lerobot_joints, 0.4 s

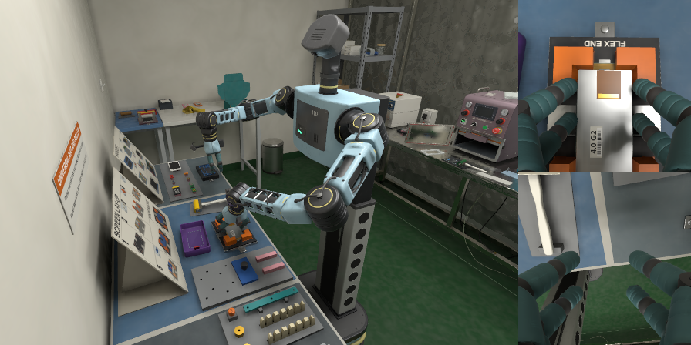R joints 33 66 -36 116 76 -102 138, 395 -310 145, -9 2 -100, -15 -99 0, 42, tips 19 -29 131, 19 29 131, -19 29 131, -19 -29 131. L joints 59 31 -88 95 77 -51 60, 425 -24 35, 0 -51 -86, -100 0 0, 48, tips 19 32 131, 19 -32 131, -19 -34 131, -19 34 131. Torso joints 787. Base. Camera 685 845 708, -36 -82 -45, -92 40 -1
{"right_j1.pos": 33.4, "right_j2.pos": 65.9, "right_j3.pos": -36.5, "right_j4.pos": 115.7, "right_j5.pos": 75.7, "right_j6.pos": -101.6, "right_j7.pos": 137.7, "right_grip.pos": 37, "right_thumb_x.pos": 18.6, "right_thumb_y.pos": -29.0, "right_thumb_z.pos": 130.7, "right_index_x.pos": 18.6, "right_index_y.pos": 29.0, "right_index_z.pos": 130.8, "right_middle_x.pos": -18.6, "right_middle_y.pos": 29.2, "right_middle_z.pos": 131.0, "right_ring_x.pos": -18.6, "right_ring_y.pos": -29.2, "right_ring_z.pos": 131.0, "left_j1.pos": 59.0, "left_j2.pos": 30.6, "left_j3.pos": -88.3, "left_j4.pos": 95.1, "left_j5.pos": 77.0, "left_j6.pos": -51.0, "left_j7.pos": 60.1, "left_grip.pos": 43, "left_thumb_x.pos": 18.6, "left_thumb_y.pos": 32.2, "left_thumb_z.pos": 131.0, "left_index_x.pos": 18.6, "left_index_y.pos": -31.5, "left_index_z.pos": 131.2, "left_middle_x.pos": -18.6, "left_middle_y.pos": -34.0, "left_middle_z.pos": 131.3, "left_ring_x.pos": -18.6, "left_ring_y.pos": 34.3, "left_ring_z.pos": 131.1, "t1.pos": 787.5, "forward.pos": 0.0, "left.pos": 0.0, "turn_left.pos": 0.0}

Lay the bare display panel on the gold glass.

{"right_j1.pos": 33.5, "right_j2.pos": 65.9, "right_j3.pos": -36.5, "right_j4.pos": 115.7, "right_j5.pos": 75.7, "right_j6.pos": -101.6, "right_j7.pos": 137.6, "right_grip.pos": 38, "right_thumb_x.pos": 18.6, "right_thumb_y.pos": -30.0, "right_thumb_z.pos": 130.5, "right_index_x.pos": 18.6, "right_index_y.pos": 29.1, "right_index_z.pos": 130.7, "right_middle_x.pos": -18.6, "right_middle_y.pos": 29.5, "right_middle_z.pos": 131.0, "right_ring_x.pos": -18.6, "right_ring_y.pos": -29.6, "right_ring_z.pos": 130.9, "left_j1.pos": 58.9, "left_j2.pos": 30.6, "left_j3.pos": -88.3, "left_j4.pos": 95.0, "left_j5.pos": 76.9, "left_j6.pos": -51.0, "left_j7.pos": 60.1, "left_grip.pos": 51, "left_thumb_x.pos": 18.6, "left_thumb_y.pos": 39.2, "left_thumb_z.pos": 131.0, "left_index_x.pos": 18.6, "left_index_y.pos": -38.5, "left_index_z.pos": 131.2, "left_middle_x.pos": -18.6, "left_middle_y.pos": -38.5, "left_middle_z.pos": 131.3, "left_ring_x.pos": -18.6, "left_ring_y.pos": 38.8, "left_ring_z.pos": 131.1, "t1.pos": 787.4, "forward.pos": -0.1, "left.pos": 0.1, "turn_left.pos": 0.0}
